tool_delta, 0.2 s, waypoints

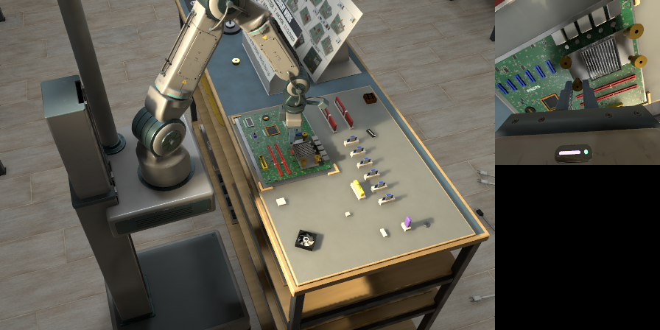R 134 1184 1163, 0 100 0, -3 0 -100, 17. Base. Camera 1257, 0 75 66, 100 1 0

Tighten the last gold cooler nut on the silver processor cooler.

R500500499500500613483 B500500500
